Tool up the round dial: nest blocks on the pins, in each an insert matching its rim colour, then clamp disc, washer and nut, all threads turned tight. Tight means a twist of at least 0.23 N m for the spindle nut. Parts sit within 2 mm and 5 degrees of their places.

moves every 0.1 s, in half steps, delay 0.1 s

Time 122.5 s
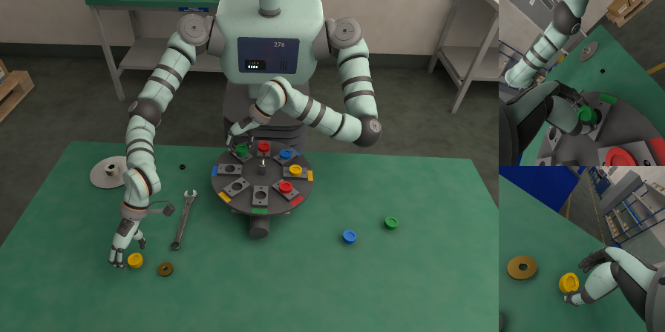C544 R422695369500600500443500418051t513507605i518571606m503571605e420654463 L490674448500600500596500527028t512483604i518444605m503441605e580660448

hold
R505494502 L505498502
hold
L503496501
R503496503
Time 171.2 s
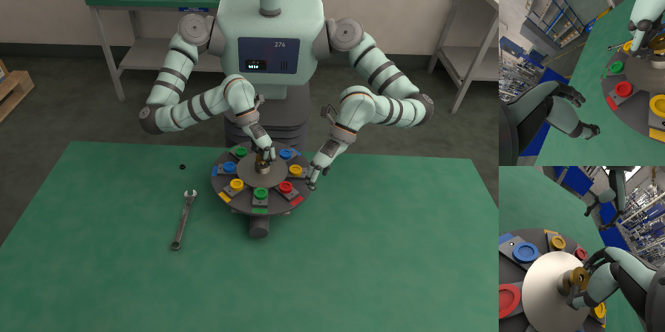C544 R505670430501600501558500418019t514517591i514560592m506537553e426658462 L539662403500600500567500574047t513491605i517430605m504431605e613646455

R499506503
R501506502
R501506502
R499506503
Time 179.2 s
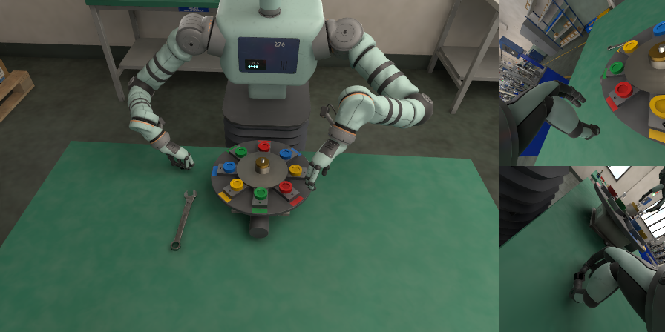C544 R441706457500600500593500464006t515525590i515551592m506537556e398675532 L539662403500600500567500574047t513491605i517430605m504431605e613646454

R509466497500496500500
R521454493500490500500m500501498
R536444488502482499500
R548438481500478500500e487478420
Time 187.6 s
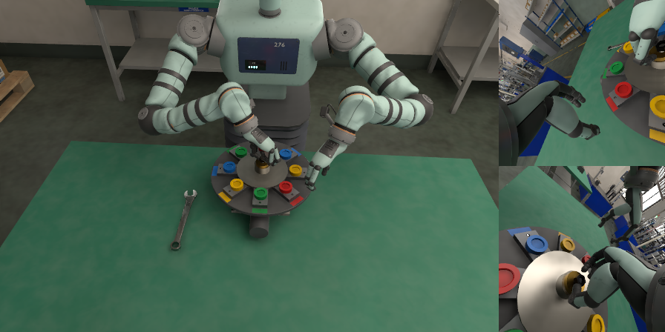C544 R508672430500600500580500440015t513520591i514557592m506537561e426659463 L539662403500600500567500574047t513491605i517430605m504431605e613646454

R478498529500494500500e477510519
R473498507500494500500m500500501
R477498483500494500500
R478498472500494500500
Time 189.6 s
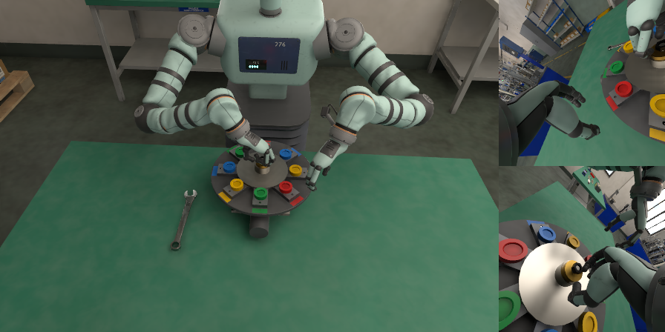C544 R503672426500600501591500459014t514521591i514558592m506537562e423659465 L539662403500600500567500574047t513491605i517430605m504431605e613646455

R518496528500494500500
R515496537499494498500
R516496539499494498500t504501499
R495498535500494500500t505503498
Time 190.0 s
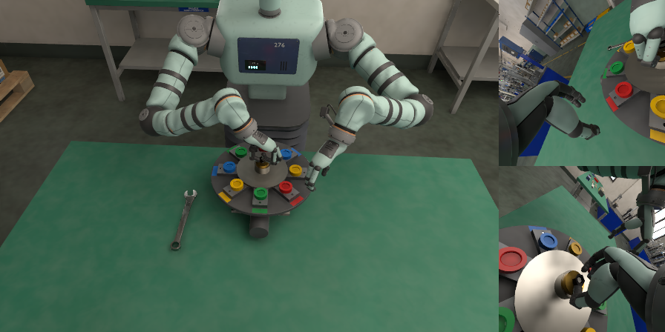C544 R507672429500600500593500463015t510519592i514557592m506537562e426660464 L539662403500600500567500574047t513491605i517430605m504431605e613646454

R467498522501496502500
R467498497500494500500t500501500
R481498475500494500500
R486498467500494500500
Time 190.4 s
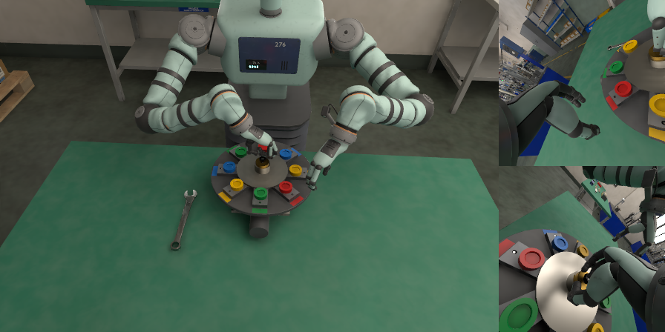C544 R504672432500600500595499468013t515522590i514558592m506537562e422660466 L539662403500600500567500574047t513491605i517430605m504431605e614646455

R488498466500494500500e509500495
R510498473500496500500t500499500e526500489
R535498486500496500500e540498480
R531496510498494501500e526500489
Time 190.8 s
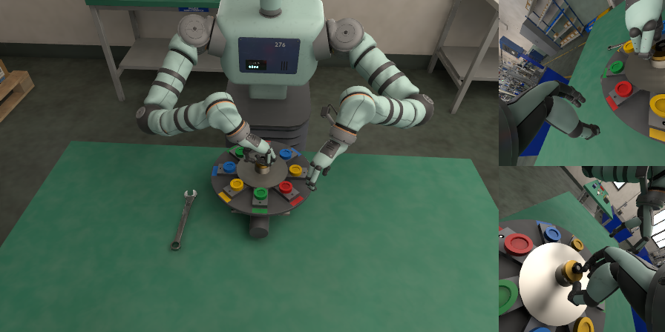C544 R505672425500600500596500472013t514522590i514558592m506537562e427659463 L539662403500600500567500574047t513491605i517430605m504431605e613646455

R515496531498494501500
R511496538500494500500
R511498537500494500500t503502499
R498496513t504504499
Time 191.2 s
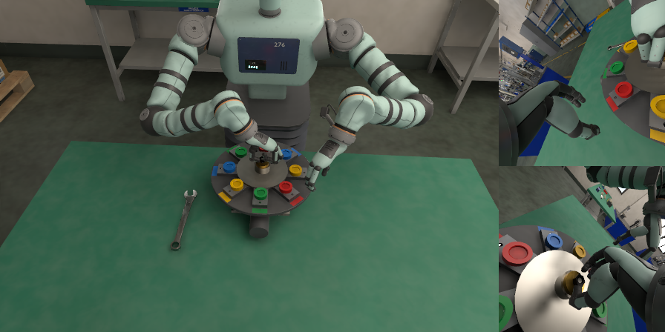C544 R508673429500600500597500476016t511518592i514557592m506537562e427660463 L539662403500600500567500574047t513491605i517430605m504431605e613646455

R481496488500500500500t502503499
R480498486t500501500
hold
Rt499499500
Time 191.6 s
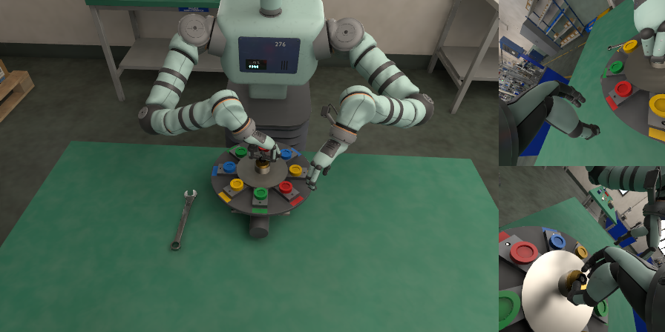C544 R506672430500600500597500478013t515522590i514557592m506537562e425660464 L539662403500600500567500574047t513491605i517430605m504431605e613646455

R499496503
hold
hold
hold
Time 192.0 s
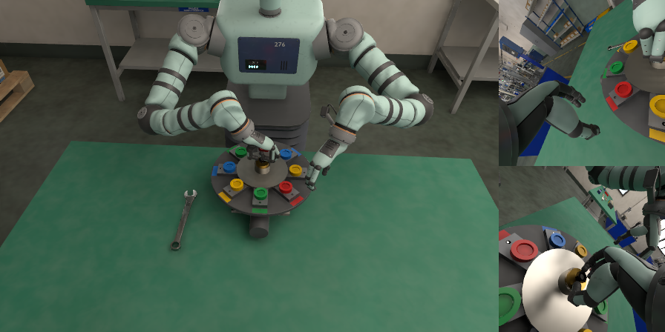C544 R506672429500600500597500478013t514521590i514557592m506537562e425659464 L539662403500600500567500574047t513491605i517430605m504431605e613646455

hold
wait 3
R490498520
R484498533
R487498511500498500500
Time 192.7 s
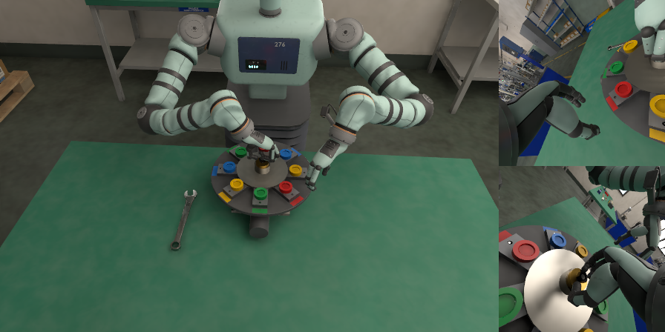C544 R505672431500600500597500477013t514521590i514557592m506537562e423660465 L539662403500600500567500574047t513491605i517430605m504431605e613646455

R493498479500496500500
R492498465500494500500e513500494
R491498463500494500500e514500493
R512498475500494500500
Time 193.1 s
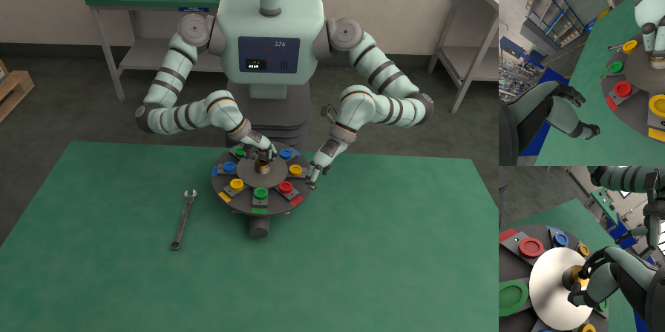C544 R503672428500600500598500481015t514521590i514560592m506537562e424659464 L540662403500600500567500574047t513491605i517430605m504431605e613646455

R537498491500494500500i500498499
R532496512
R513494531499496498500
R506496540499494498500i500501500
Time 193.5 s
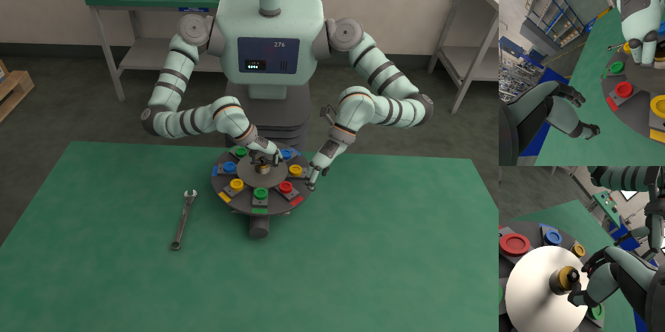C544 R508673426500600500599501484014t513521590i514557591m506537562e428659462 L539662403500600500567500574047t513491605i517430605m504431605e613646455

R506496542500494500500
R486498532500494500500t505503499
R464498512500494500500t503502499e472506518
R471498489500494500500t501501500e487502506
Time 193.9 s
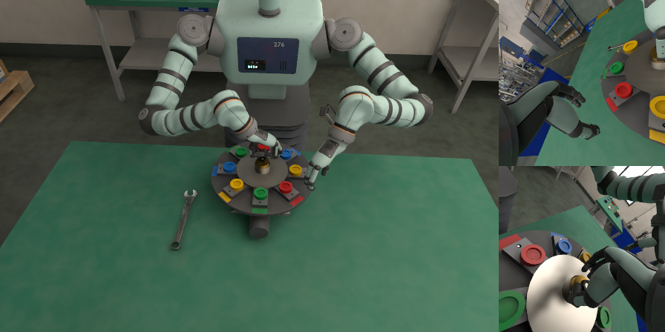C544 R507673433500600500599500489014t514521591i514558591m506537562e425659464 L539662403500600500567500574047t513491605i517430605m504431605e613646455

R488498472500494500500e508496493
R495498466t499500500
R496496465501496502500i500498500
R517498477500494500500i500496500
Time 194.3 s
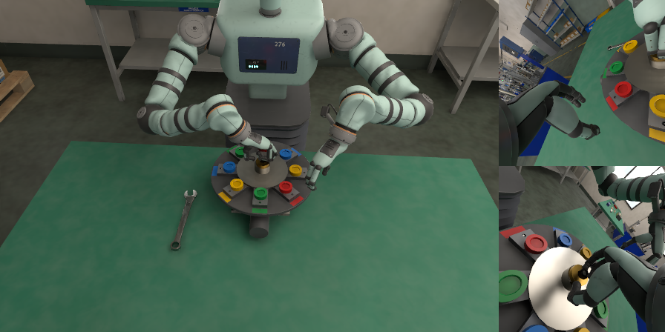C544 R503673428500600500600500493014t515522590i514560592m506537562e425658463 L539662403500600500567500574047t513491605i517430605m504431605e613646455

R539498495500494500500
R529496517498496501500
R509494533497496499500i500501500
R501496540499494498500i500501500
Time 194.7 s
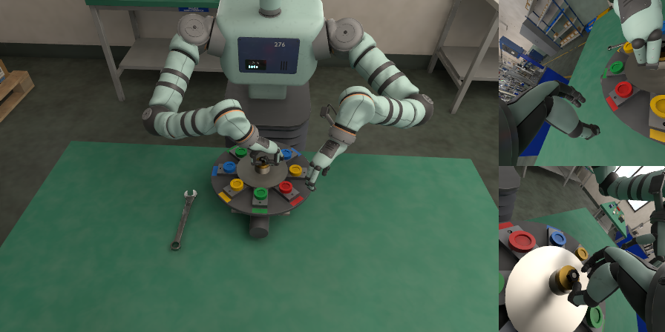C544 R508673426500600500600500497014t513521591i514557592m506537562e429658461 L539662403500600500567500574047t513491605i517430605m504431605e613646455

R500496542500494500500t504502500
R483498531500494500500t506503499e483510512
R463498511500494500500e474506516
R472498486t501501500e489498504
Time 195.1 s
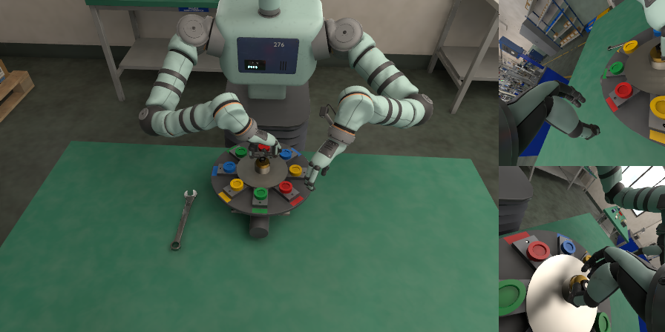C544 R506673433500600499600500502014t514521591i514558592m506537562e426659463 L539662403500600500567500574047t513491605i517430605m504431605e614646455

R491498469501496502500t499500500e511492490
R498498465501494502500
R500498464500494500500
R521498480500494500500i500496499
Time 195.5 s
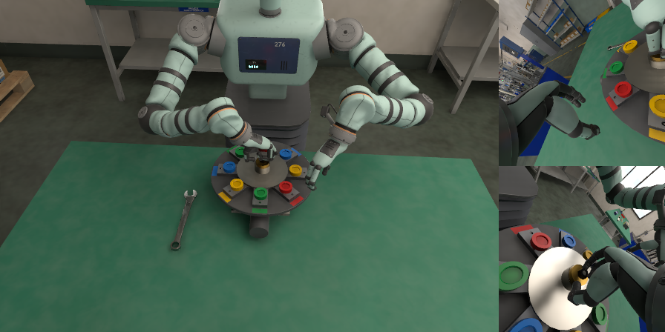C544 R503672427500600500600500506014t514522591i514560592m506537562e427657462 L539662403500600500567500574047t513491605i517430605m504431605e613646455

R540498501
R526496521498496501500
R504496535497494499500
R497496541499494498500t501500500
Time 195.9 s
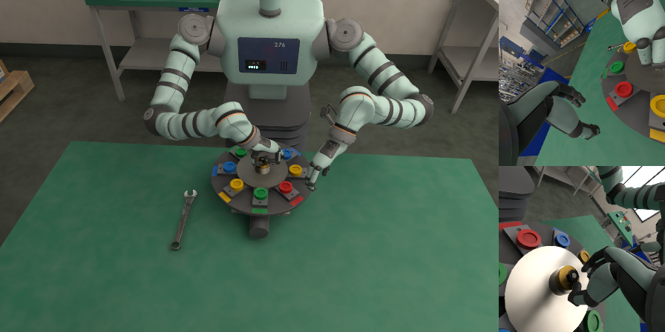C544 R508673427499600500600501510013t513521591i514557591m506537562e431657460 L539662403500600500567500574047t513491605i517430605m504431605e613646455

R495496542502494499500t504502499i500501500
R480498528502494499500t506503499e483508512
R461498503500496500500t503503499e476504515
R473498482500496500500t500501500e492496503
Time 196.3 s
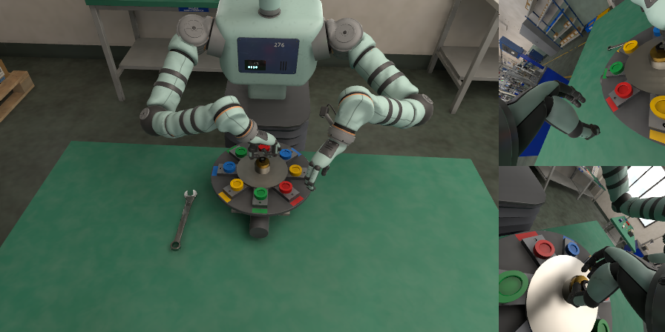C544 R506672433500600500599500514014t514521591i514558591m506537562e427658462 L539662403500600500567500574047t513491605i517430605m504431605e614646455

R496498470500494500500t499500500e515492488
R505498465500494500500e523490481
R505498466499496503500i500498500e524490483
R524498483498496501500i500496499
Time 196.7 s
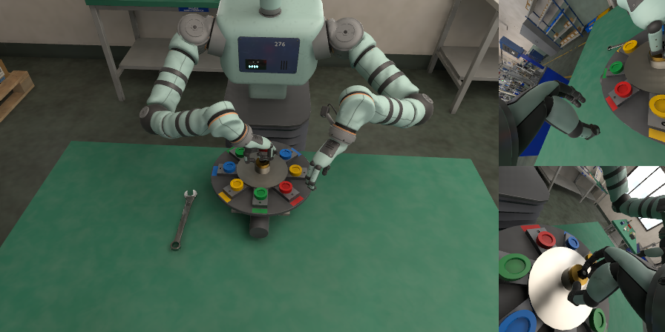C544 R504673427500600500598500519014t514521591i514560592m506537562e429656460 L539662403500600500567500574047t513491605i517430605m504431605e613646455

R541498507500494500500
R523496524500494500500
R499496534497494499500
R490496539499494498500i500501501
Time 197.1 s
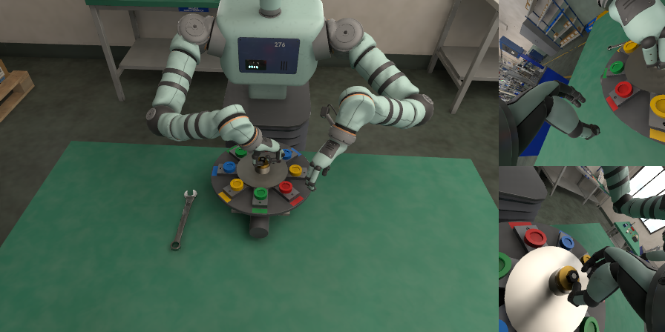C544 R509673428500600500597500523015t512520591i514557591m506537562e431657459 L539662403500600500567500574047t513491605i517430605m504431605e613646455

R494496538502496499500
R494498513500498500500t505503499
R489498481t503503499
R490496478t501502499
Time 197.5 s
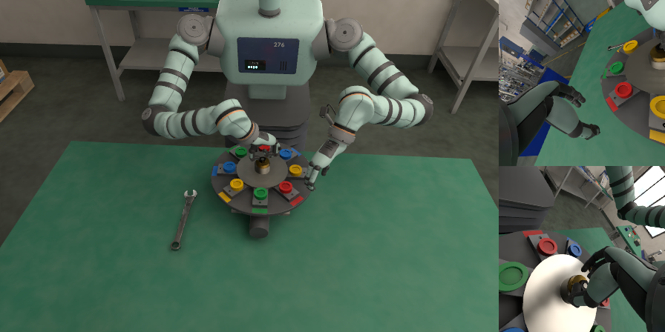C544 R507673432500600500597500526014t514520591i514558592m506537562e429657460 L539662403500600500567500574047t513491605i517430605m504431605e614646455

Rt499500500
R497498499
hold
Ri500500499
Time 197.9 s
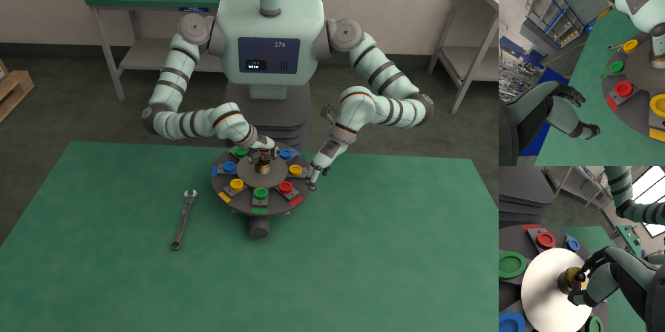C544 R506673429500600500597500526013t514522590i514558592m506537562e430656460 L539662403500600500567500574047t513491605i517430605m504431605e613646455

hold
hold
hold
hold
R484496516i500500501
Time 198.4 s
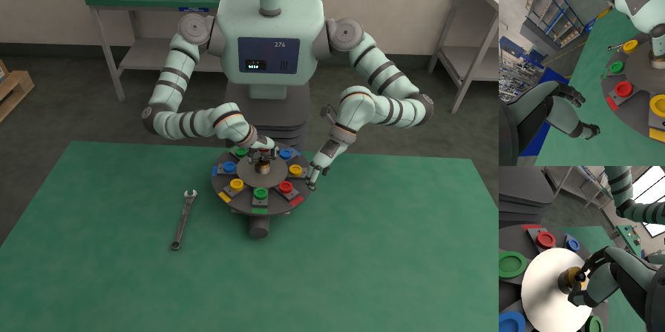C544 R506673429500600500597500526013t514521591i514558591m506537562e430656460 L539662403500600500567500574047t513491605i517430605m504431605e613646455

R472498524
R483498506
R504498480
R510498467e527496486
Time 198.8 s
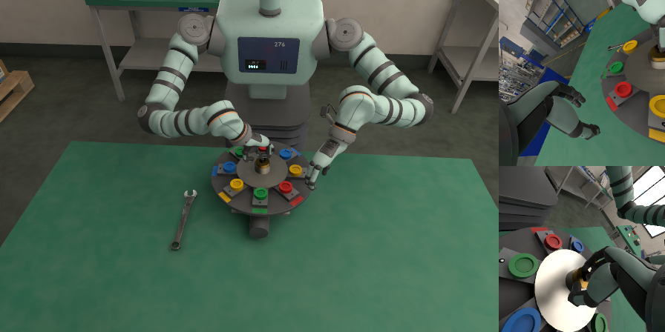C544 R503673431500600500597500526014t514521591i515559592m506537562e426657461 L539662403500600500567500574047t513491605i517430605m504431605e613646455

R509498465e527496486
R524498483i499497499e530498488
R539498508
R522496526
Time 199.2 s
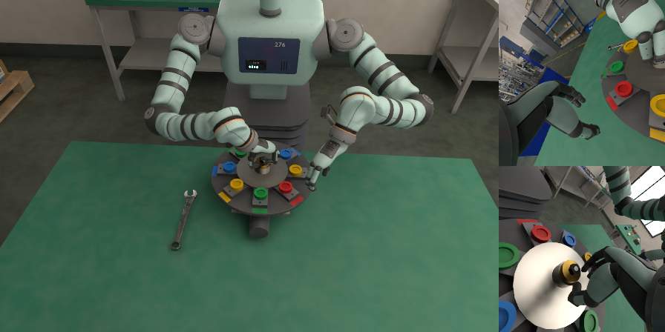C544 R507673425500600500597500526013t514521591i514557592m506537562e432656459 L539662403500600500567500574047t513491605i517430605m504431605e613646455

R497496535
R490498539
R490498539t504502499
R481498524t507503499
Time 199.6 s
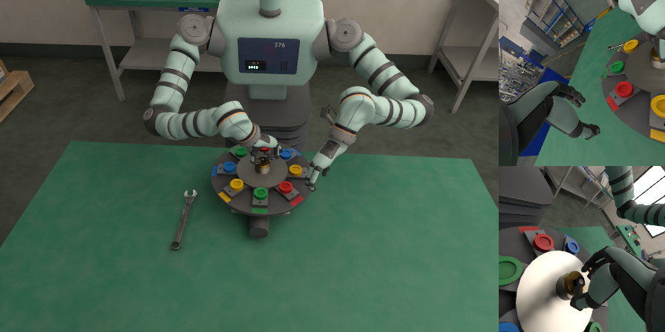C544 R507673431500600499597500526016t509518591i514557591m506537562e431657460 L539662402500600500567500574047t513491605i517430605m504431605e614646455

R472498499t505504499
R481498481t501501500
R496498472
R505496471t499499500
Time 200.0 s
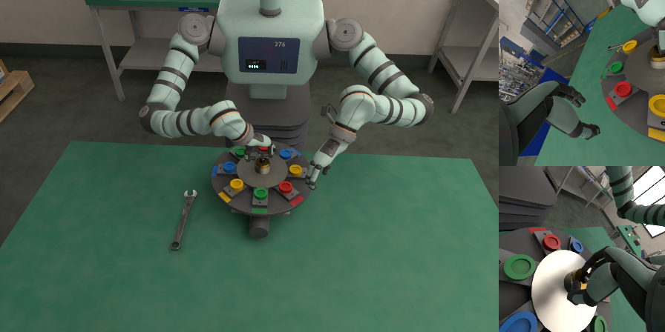C544 R504673430500600500597500526013t515522590i514558592m506537562e428656460 L539662403500600500567500574047t513491605i517430605m504431605e613646455

R508498474i500499500
R518498490e526502491
R526496508
R515496520
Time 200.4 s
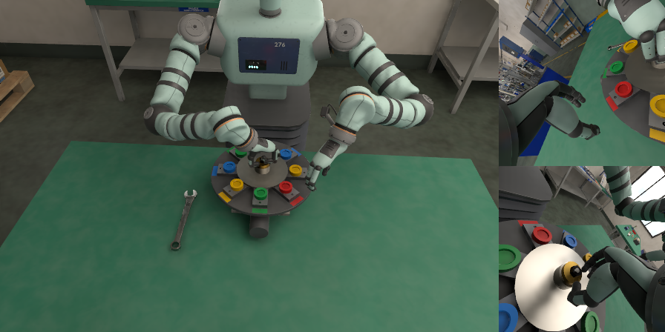C544 R507673426500600500597500526013t515521590i514557592m506537562e431656459 L539662403500600500567500574047t513491605i517430605m504431605e613646455

R502498529
R493498534
R491498535
R482496521t504502499
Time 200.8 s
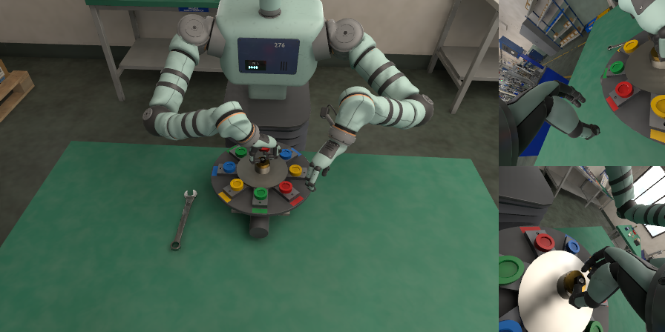C544 R507673432500600500597500526014t514520591i514557592m506537562e429657460 L539662403500600500567500574047t513491605i517430605m504431605e614646455

R475496500
R483498482t500501500
R497500473t499500500
R505498473
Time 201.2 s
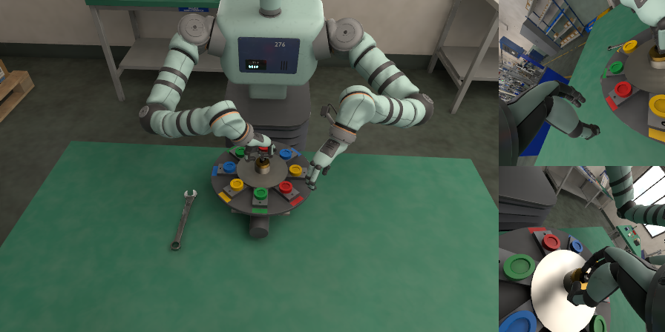C544 R504672430500600500597500526013t515521590i514558592m506537562e427657461 L539662403500600500567500574047t513491605i517430605m504431605e614646455

R509498476
R518498490
R525498506e526506495
R515496520
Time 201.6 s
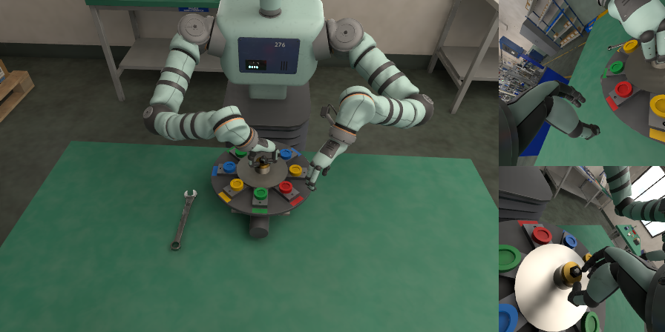C544 R508673427500600500597500526013t514521590i514557592m506537562e432656458 L539662403500600500567500574047t513491605i517430605m504431605e613646455

R502496529
R492498532
R491498535t505501500
R482496521
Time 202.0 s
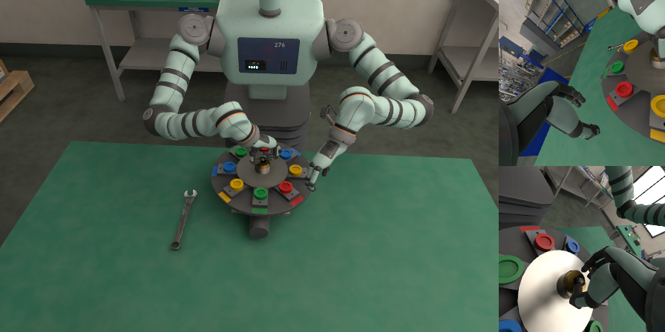C544 R507673432500600500597500526014t513520591i514557592m506537562e429657460 L539662403500600500567500574047t513491605i517430605m504431605e614646455

R475496502t503502499
R484498484t500501500
R497500473t499500500
R505498473
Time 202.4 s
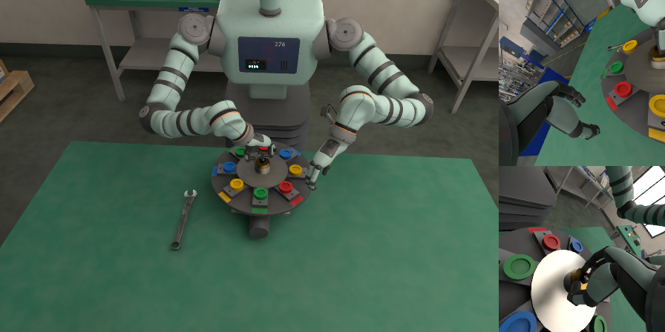C544 R504673430500600500597500526013t515522591i514558592m506537562e427657461 L539662403500600500567500574047t513491605i517430605m504431605e613646455

R508498474
R518498490
R526498508
R515496520e513508500
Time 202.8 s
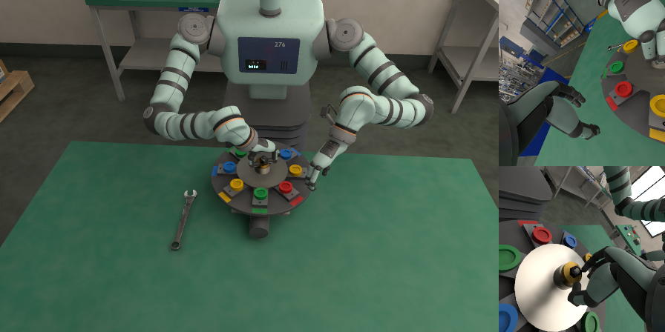C544 R507673426500600500597500526013t514521591i514557592m506537562e431655459 L539662403500600500567500574047t513491605i517430605m504431605e613646455

R501496527500500500500
R492498532
R492498532t504501499
R493498511t505502499
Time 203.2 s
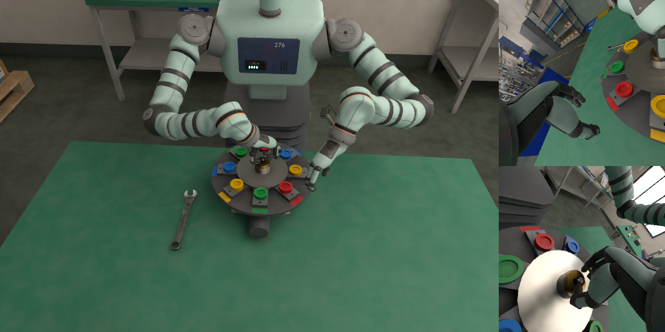C544 R507673431500600500597500526014t510520591i514557592m506537562e431657460 L539662403500600500567500574047t513491605i517430605m504431605e613646455

R494498489t505502499
R497496484t502501500
Rt499500500
R497498499t499500500
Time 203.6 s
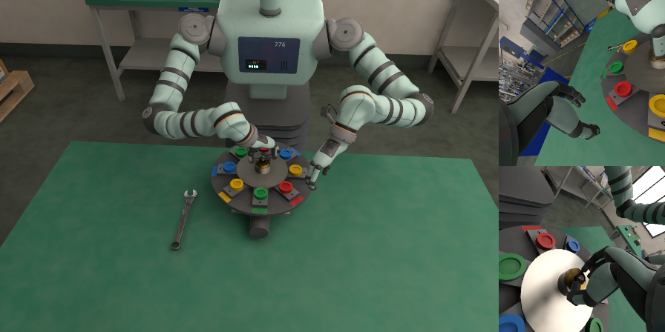C544 R506672429500600500597500526013t516521591i514557592m506537562e430656460 L539662403500600500567500574047t513491605i517430605m504431605e614646455

Rt499500500
hold
hold
hold
